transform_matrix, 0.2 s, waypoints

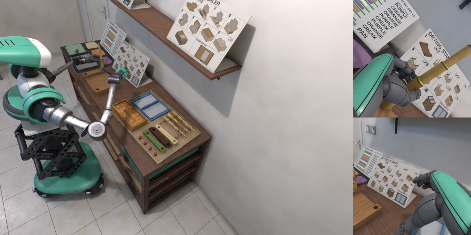R 531 -55 341, 10 64 -77, 84 36 41, 96, tips 15 -12 123, 21 106 124, 4 106 125, -13 107 122, -28 104 102. L 600 494 144, 62 -79 -2, -79 -62 -2, 19, tips 15 -28 124, 21 -61 125, 4 -62 125, -12 -62 121, -27 -58 109. Base. Camera 71 -1183 1191, 48 50 -72, 79 -60 12
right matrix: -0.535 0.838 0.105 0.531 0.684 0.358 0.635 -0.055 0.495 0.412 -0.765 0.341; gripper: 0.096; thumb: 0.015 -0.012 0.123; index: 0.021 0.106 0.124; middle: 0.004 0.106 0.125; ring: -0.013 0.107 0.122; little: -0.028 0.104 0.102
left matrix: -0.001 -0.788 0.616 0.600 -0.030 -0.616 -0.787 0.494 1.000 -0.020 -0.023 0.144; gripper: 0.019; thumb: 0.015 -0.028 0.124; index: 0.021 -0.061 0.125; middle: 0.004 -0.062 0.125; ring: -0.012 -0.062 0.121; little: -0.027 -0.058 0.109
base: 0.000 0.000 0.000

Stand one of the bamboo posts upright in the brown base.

right matrix: -0.535 0.838 0.104 0.531 0.684 0.358 0.635 -0.055 0.495 0.412 -0.765 0.341
left matrix: 0.000 -0.787 0.617 0.599 -0.029 -0.616 -0.787 0.495 1.000 -0.018 -0.023 0.140; gripper: 0.004; thumb: 0.018 -0.046 0.119; index: 0.020 -0.049 0.121; middle: 0.004 -0.060 0.123; ring: -0.013 -0.060 0.121
